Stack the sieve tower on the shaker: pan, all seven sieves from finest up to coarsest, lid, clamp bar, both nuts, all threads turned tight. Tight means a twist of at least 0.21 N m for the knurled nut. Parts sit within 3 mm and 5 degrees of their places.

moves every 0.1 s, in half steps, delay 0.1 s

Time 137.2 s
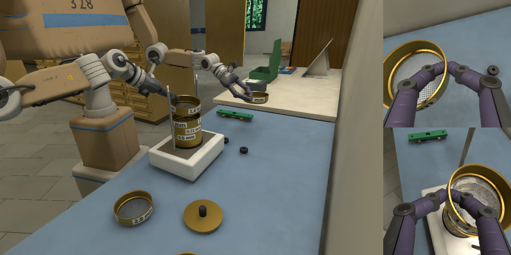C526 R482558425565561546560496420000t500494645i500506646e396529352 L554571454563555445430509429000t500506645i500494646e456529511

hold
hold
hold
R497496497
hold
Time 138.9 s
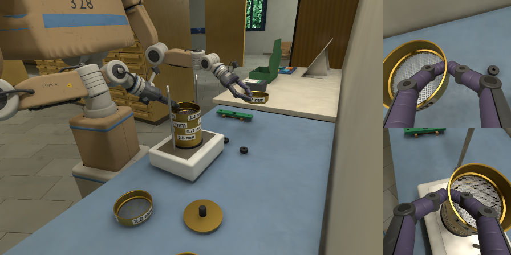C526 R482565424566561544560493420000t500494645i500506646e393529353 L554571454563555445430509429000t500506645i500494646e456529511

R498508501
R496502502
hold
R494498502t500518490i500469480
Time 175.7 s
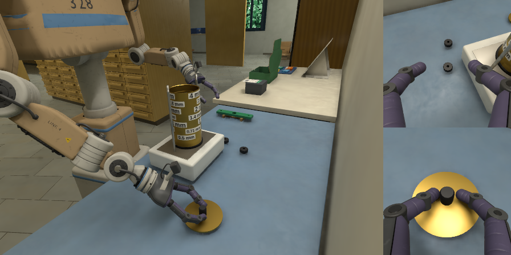C526 R500608347581559494492500400019t500483647i500519647e403528353 L514570458552557437423500436058t500537646i500463647e429530532

Rt500501500i500495500
Rt500506498i500491497
Rt500517492i500475488
Rt500528485i500463478
Rt500529483i500460475
Rt500527485i500463477
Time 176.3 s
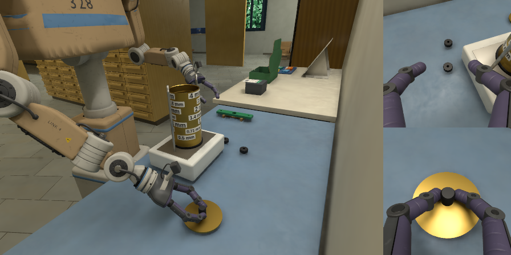C526 R500609347581559494492500400013t500486646i500516646e403528353 L515570458552557437423500436058t500537646i500463647e429530532

Rt500520490i500470484
Rt500514494i500478490
Rt500513495i500480491
hold
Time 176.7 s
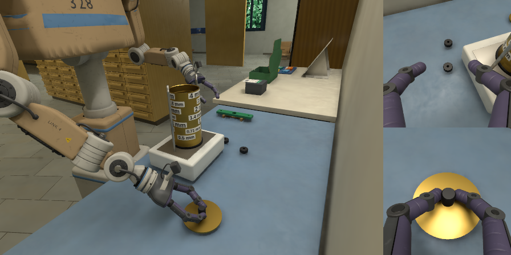C526 R500608347581559493492500400013t500486646i500516646e403528353 L514570458552557437423500436058t500537646i500463647e429530532

hold
R498488501
R498476501e488496481
R497452499e470494465
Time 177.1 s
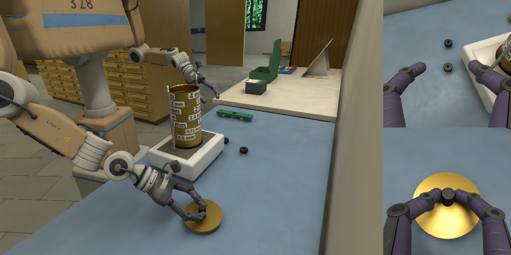C526 R500606347581559493492500400014t500486646i500516646e401527351 L515570458552557437423500436058t500537646i500463647e429530532

R498430501e461492458
R498426501501500497500e465490463
R498436501t500517492i500475488e475488471
R498462501t500520491i500472486
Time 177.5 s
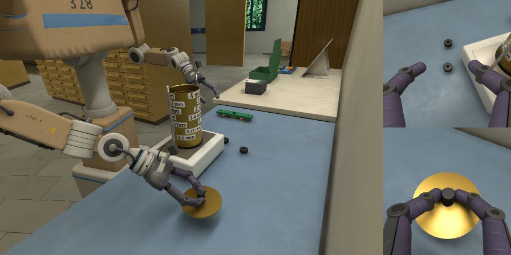C526 R500592347581558493492500400013t500486646i500516646e393525343 L514570458552557437423500436058t500537646i500463647e429530532

Rt500522489i500468483
Rt500525487i500464480
Rt500527485i500461476
R500490504500498500500t500528484i500460474
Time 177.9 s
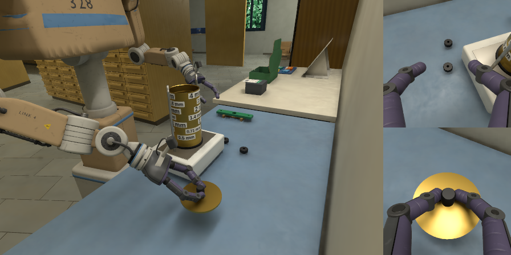C526 R500591347581558494492500400012t500487646i500516646e393525343 L515570458552557437423500436058t500537646i500463647e429530532

R499468518500490500500
R500444530500480500500
R501428543500472500500
R501414549500468500500
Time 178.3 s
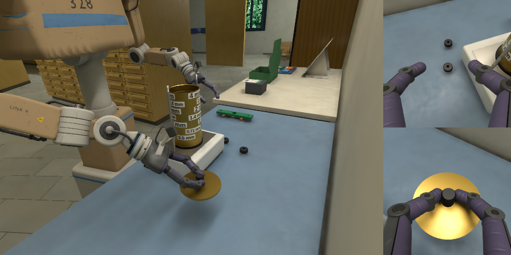C526 R500581353581558504505500400012t500487645i500516646e391522337 L514570458552557437423500436058t500537646i500463647e429530532

R500412552500466500500
R501412554500464500500e518464455
R501414554500466500500e528464458
R502412556500464500500
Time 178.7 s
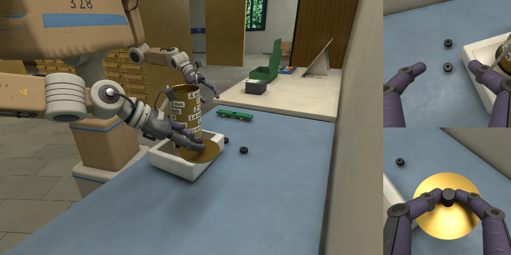C526 R501562365578558524529499404012t500487645i500516646e393515328 L514570457552557437423500436058t500537646i500463647e429530532

R500412556500464500500
R499414559500464500500
R499418564501464502500
R498422566501464502500
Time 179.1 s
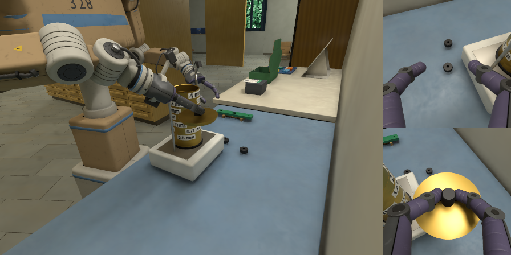C526 R501544378569559543553499416012t500487645i500516646e403508323 L514570458552557437423500436058t500537646i500463647e429530532

R495428571500464500500
R492432579500464500500
R491446586501466502500
R487462592501466502500
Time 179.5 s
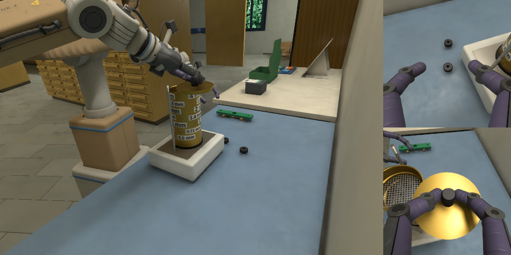C526 R499531395556559559573499432012t500487645i500516646e417504325 L514570458552557437423500436058t500537646i500463647e429530532

R476482593500468500500
R465498586499470498500
R463510561502478499500
R464518539502484499500e499508509
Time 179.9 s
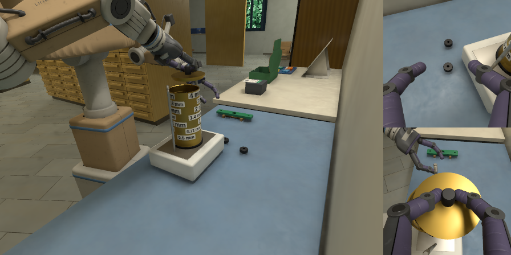C526 R493531413542559569586499449012t500487645i500516646e424505332 L515570458552557437423500436058t500537646i500463647e429530532

R479510517
R491502504500498500500
R497498499
hold
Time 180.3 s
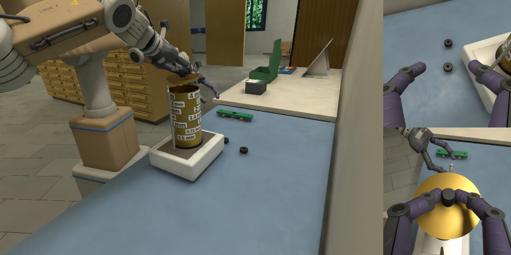C526 R490533416540559571588499452012t500487645i500516646e423505332 L514570458552557437423500436058t500537646i500463647e429530532

hold
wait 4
R497502499496500502500
R498508501492500506500
R498510501490500507500
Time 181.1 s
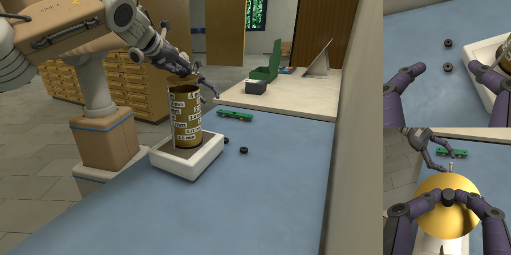C526 R490534415539561569588499452012t500487645i500516646e425504332 L514570458552557437423500436058t500537646i500463647e429530532

R498508501492500506500
R498508501492500506500
R496508502493500505500
R496510502
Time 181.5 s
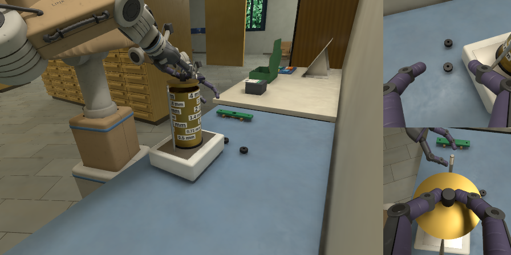C526 R490537416536567565588500452012t500487645i500516646e428503334 L515570458552557437423500436058t500537646i500463647e429530532

R498512501498500501500
R498512501
R498508501502500499500
R499504503505500496500
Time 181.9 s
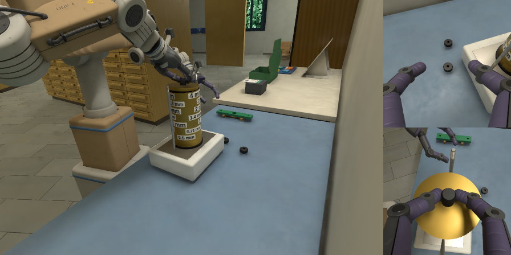C526 R490540416535567565588500452012t500487645i500516646e427504335 L515570458552557437423500436058t500537646i500463647e429530532

R499502503505500496500
R498500501507500497500
R497502497509500496500
R496502495508502494500
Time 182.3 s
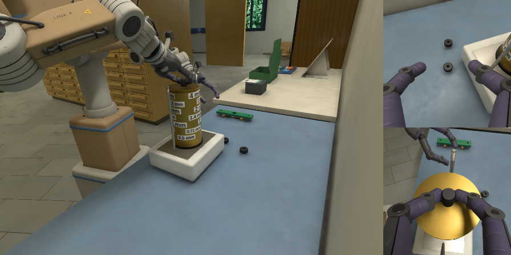C526 R490541416537563568588501452012t500487645i500516646e424507334 L515570458552557437423500436058t500537646i500463647e429530532

R494502496507500495500t500521489i500468482
Rt500507497i500488496
R497498499502500499500t500499500i500501500
Rt500497500i500503500
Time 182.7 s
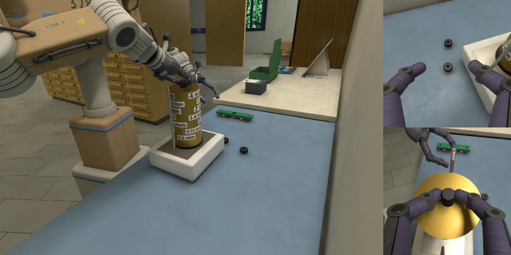C526 R490541416539559571588500452015t500485646i500517646e421508333 L514570458552557437423500436058t500537646i500463647e429530532

Rt500496500i500505500
Rt500492500i500506500
hold
Rt500496500i500502500
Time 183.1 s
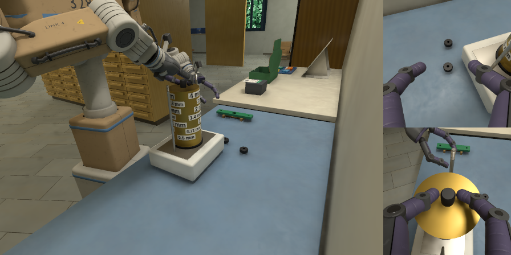C526 R490541416539559571588500452028t500478646i500522646e421508333 L515570458552557437423500436058t500537646i500463647e429530532

hold
hold
R498488501 L515510526501490502500
R497476499 L536522554501478502500
R498464501t500499500 L547530571503472501500
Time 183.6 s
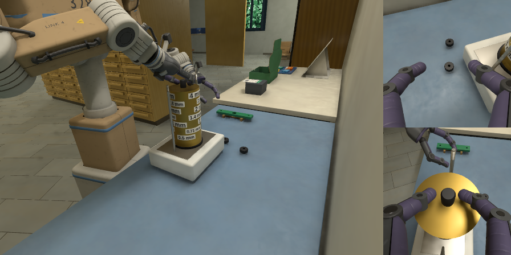C526 R490540415539559571588500452029t500477646i500523646e422507333 L517572462555558440426500432058t500537646i500463647e429530532

R499458498500502500500t500493500i500506500 L553532580503470501500
R501458478502508499500t500492500i500508500 L557532584503466501500
R505468455502518499500t500493500 L555532585503466503500
R507486430502526499500 L553534584503466503500
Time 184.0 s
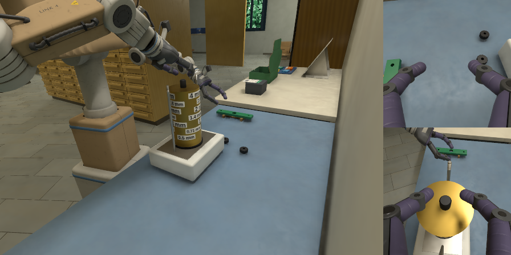C526 R491532412542559569585500447041t500470646i500528647e421504329 L530580480567559455444500417058t500537646i500463647e431530531

R507502414503532497500 L552534582503464501500
R500514407501536497500 L553534584501464502500
R490522409502536499500 L551530580500466500500
R480536422500536500500 L542530563502474499500
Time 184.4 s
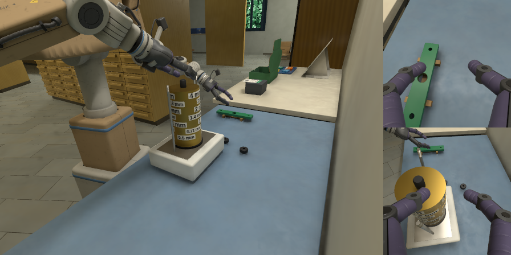C526 R492533393559558557570500428046t500468646i500531647e406505321 L542588499575561473467499406058t500537646i500463647e436531528

R469552433499536498500 L527530543502482499500
R463566444499536498500 L512518523
R459574454499536498500
R458578461499536498500e415526525 L500498500
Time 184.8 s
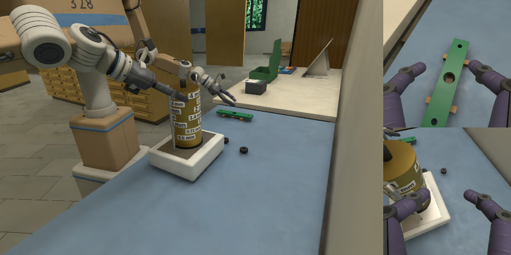C526 R486545378571558540548500412046t500468646i500531647e386509322 L548594507578560482477500403058t500537646i500463647e440531526

R458578468499534498500
R465566474499528498500
R476546484499522498500
R486524493
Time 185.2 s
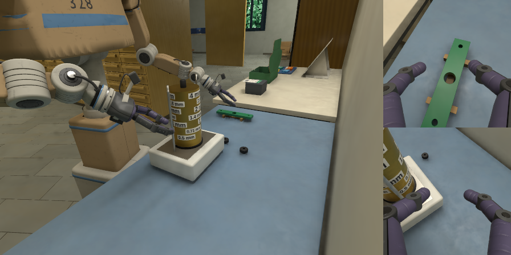C526 R479561370579557523528500404046t500468646i500531647e373514328 L548594507578560482478500403058t500537646i500463647e441531526

hold
R498498501500502500500
hold
hold
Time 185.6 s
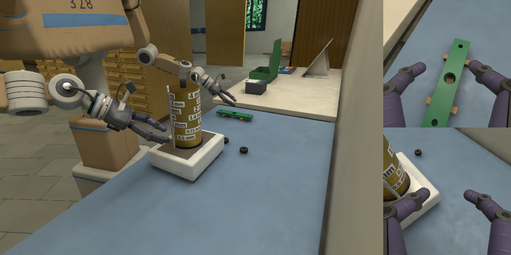C526 R478563370579557520524500403046t500468646i500531647e372515329 L548594507578560482478500403058t500537646i500463647e441531526

hold
hold
L497518499
L497542497
L497548497
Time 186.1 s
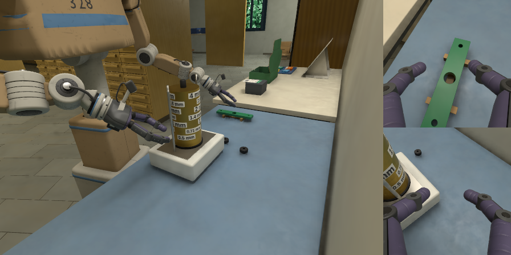C526 R478563370580557520524500403046t500468646i500531647e372515329 L548597507578560482478500403058t500537646i500463647e443531524

L497544499
L498538501
R498498501 L498534501
L498518501
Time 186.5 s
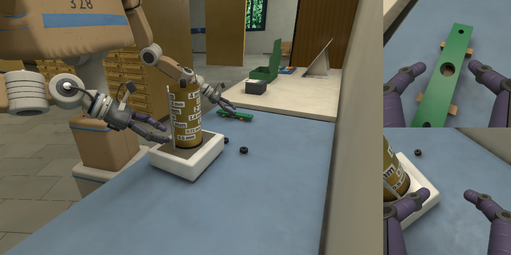C526 R478563370580557520524500403046t500468646i500531647e372515329 L548607506578560482478500403058t500537646i500463647e449530521

L498504501
hold
Lt500495500i500505500
hold
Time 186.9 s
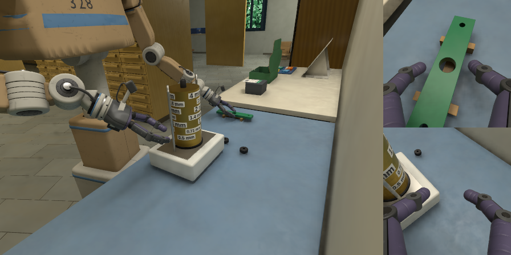C526 R478563370580557520524500403046t500468646i500531647e372515329 L548609506578560482478500403057t500537646i500463647e450530521

Lt500495500i500505500
Lt500495500i500506500
Lt500495500i500506500
Lt500495500i500506500
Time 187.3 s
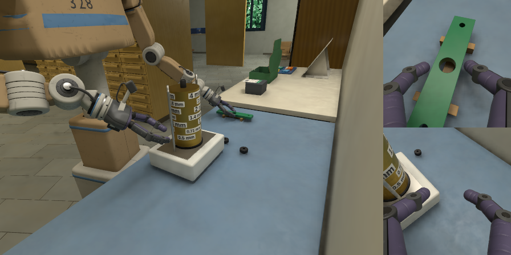C526 R478563370580557520524500403046t500468646i500531647e372515329 L548609506578560482478500403043t500530646i500470647e450530521

Lt500495500i500506500
Lt500499500i500506500
Lt500494498i500510497
Lt500482494i500526490
Lt500471488i500539480
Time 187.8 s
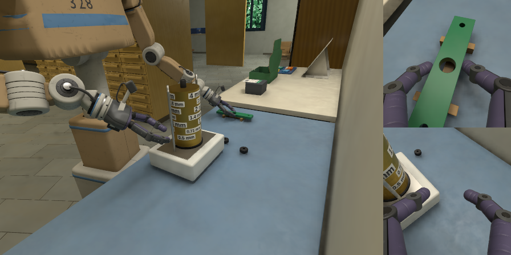C526 R478563370580557520524500403046t500468646i500531647e372515329 L548609506578560482478500403037t500527646i500474647e450530521

Lt500469487i500541479
Lt500469486i500541479
hold
hold
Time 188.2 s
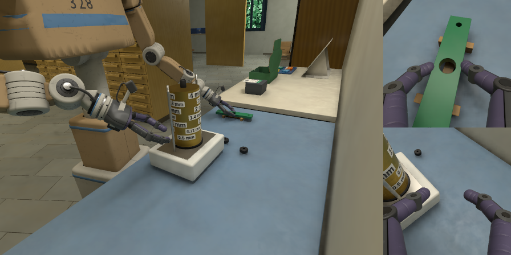C526 R478563370580557520524500403046t500468646i500531647e372515329 L548609506578560482478500403033t500525645i500476646e450530521

Lt500470487
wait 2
L498490501
L498478501
L498458501
L498438501e464504524
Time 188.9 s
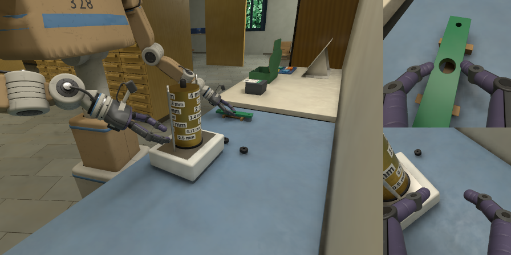C526 R478563370580557520524500403046t500468646i500531647e372515329 L548606506577561482478500403033t500525645i500476646e446531522

L498436501e469502524
L498446501e478500516
L498468501e490500508
L498486501
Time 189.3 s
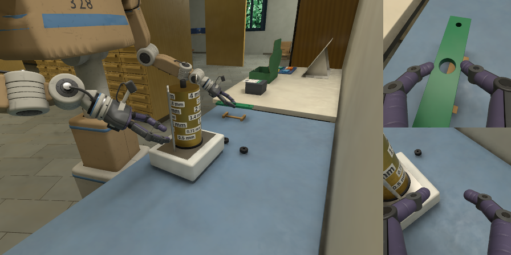C526 R478563370580557520524500403046t500468646i500531647e372515329 L548594506578561482478500403033t500525645i500476646e440531526

hold
hold
L489474483500512500500
L477450466500524500500
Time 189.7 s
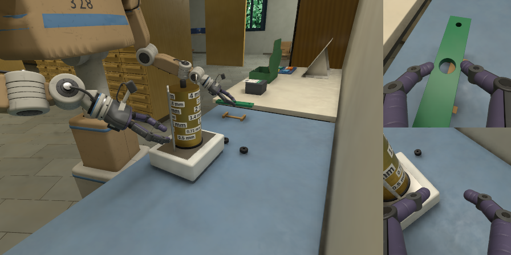C526 R478563370580557520524500403046t500468646i500531647e372515329 L547593506577561481477500403033t500525645i500476646e439531527

L470436459500534500500
L468432455498538501500
L466430451498538501500
L467428449497540499500
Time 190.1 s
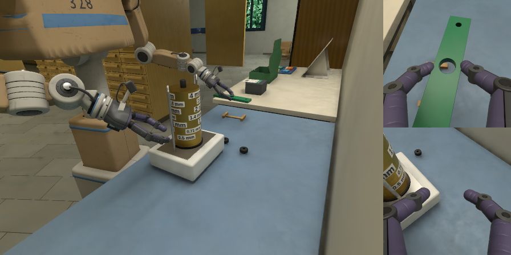C526 R478563370580557520524500403046t500468646i500531647e372515329 L541579496570561463453500412033t500525645i500476646e437528536

L467426449497540499500
L467424449498540501500
L464420446500540500500
L464420446500540500500e552472530
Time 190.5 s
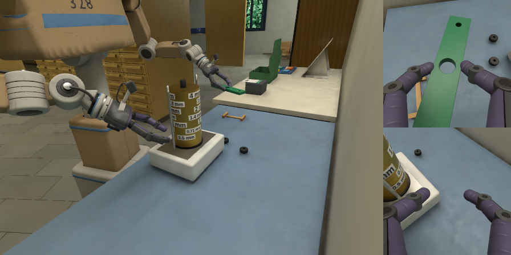C526 R478563370580557520524500403046t500468646i500531647e372515329 L534564484557560444430500429033t500525645i500476646e443524543

L463420444498540501500e563468526
L464420441499540503500
L462420436498542501500
L459424435498540501500e576458505
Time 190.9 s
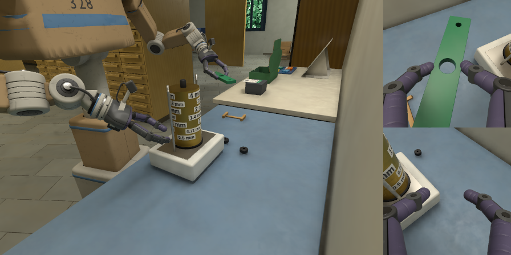C526 R478563370580557520524500403046t500468646i500531647e372515329 L526547471538561430412500452033t500525645i500476646e456518546

L454428428498540501500e580444510
L452438427499540503500e580444499
L448450424499540503500e575454482
L443460422498540501500e566466466
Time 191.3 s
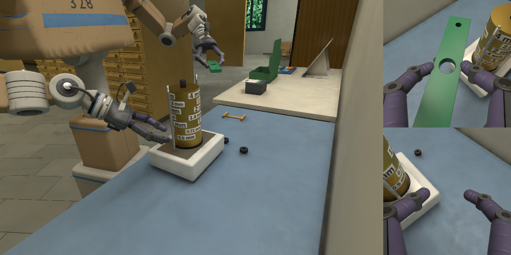C526 R478563370580557520524500403046t500468646i500531647e372515329 L516534455516561422402499479033t500525645i500476646e473507546

L436470421498540501500e558472458
L431478423498540501500e553474451
L424488428499540503500e545482446
L423498435501540502500e533494440
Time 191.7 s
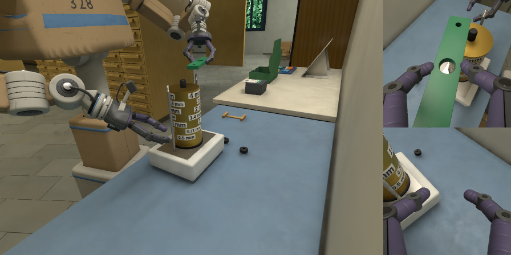C526 R478563370580557520524500403046t500468646i500531647e371515329 L501529438492560421400499509033t500525645i500476646e483502536

L435508449500532500500e521500448
L450512463498522501500e515496468
L473506483498512501500e510494487
Le507496495
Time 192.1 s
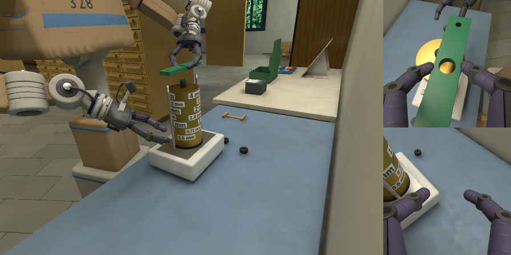C526 R478563370580557520524500403046t500468646i500531647e371515329 L488532427475560424404498529033t500525645i500476646e487502529

L497496503
hold
L499498498
L505500481
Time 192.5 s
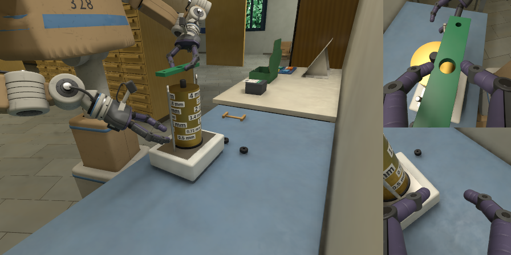C526 R478563370580557520524500403046t500468646i500531647e371515329 L488531427475560424405498530033t500525645i500476646e487502528

L508502462502500499500
L509502455
L509504459503500501500
L505510476
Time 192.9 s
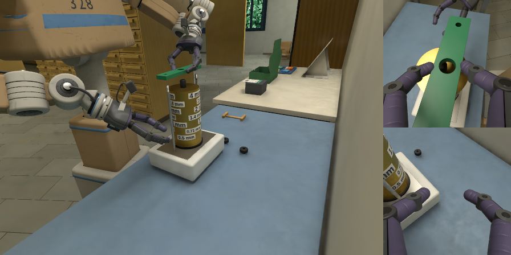C526 R478563370580557520524500403046t500468646i500531647e371515329 L490533419474561425405497530033t500525645i500476646e490501519

L501516493
L499514503499500498500
L499508503
L499504503
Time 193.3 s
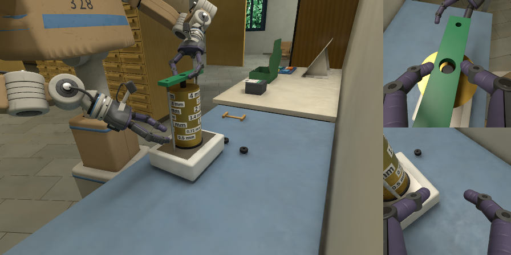C526 R478563370580557520524500403046t500468646i500531647e371515329 L491536417474561425405497531033t500525645i500476646e489503518

L495502504
L497502503
hold
L498498501
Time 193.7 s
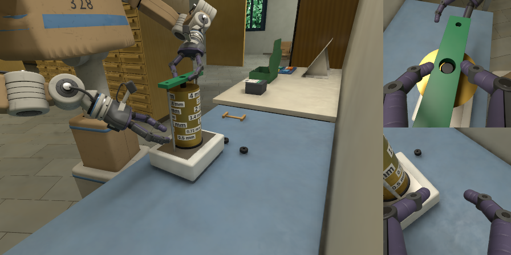C526 R478563370580557520524500403046t500468646i500531647e371515329 L491538417474561425405497530033t500525645i500476646e489503518

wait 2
Lt500470486i500540480
L499498503
L499504503
L497512503
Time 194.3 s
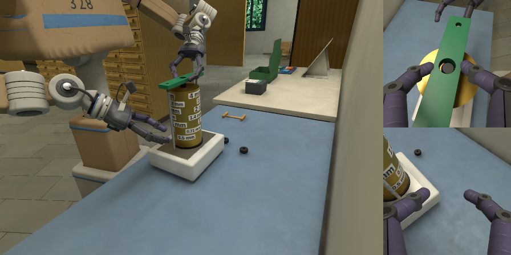C526 R478563370580557520524500403046t500468646i500531647e371515329 L491538417474561425405497530033t500525645i500476646e489503518

L497514503
L499514503t500477491i500532487
L498508501t500492498i500512497
Lt500501500i500499500
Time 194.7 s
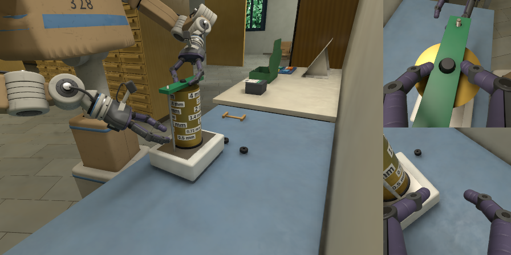C526 R478563370580557520524500403046t500468646i500531647e371515329 L491542417474561425405497531034t500525645i500475646e488505518

Lt500503500i500497500
Lt500505500i500496500
Lt500509500i500491500
Lt500507500
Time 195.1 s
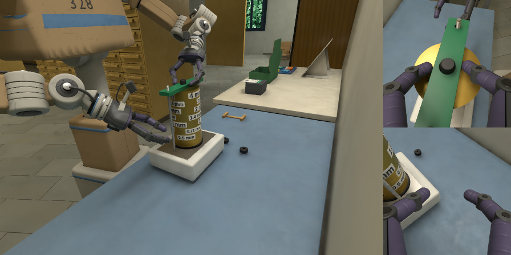C526 R478563370580557520524500403046t500468646i500531647e371515329 L491542417474561425405497530045t500531646i500470646e488505518

Li500495500
hold
hold
L499488503
L499476503
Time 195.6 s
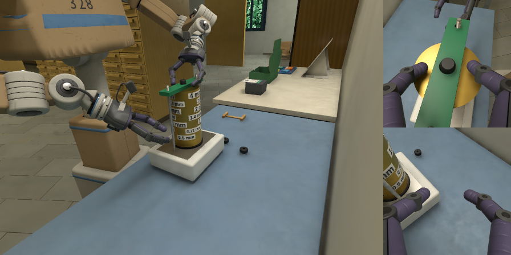C526 R478563370580557520524500403046t500468646i500531647e371515329 L491542417474561425405497530054t500536646i500466646e488505518

L498464501
L502456504t500496500i500504500
L523458514500494500500t500493500i500510499
L549462525498486501500t500497500i500503500
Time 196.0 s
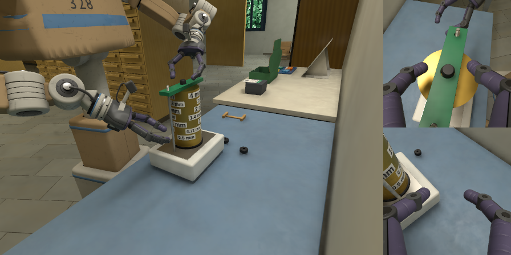C526 R478563370580557520524500403046t500468646i500531647e371515329 L492534417475561425405497530050t500534646i500467646e490501518

L573478539498480501500t500492499i500513498
L585496547497476499500t500501501i500497501
L588512550497472499500
L586526550497468499500t500504501
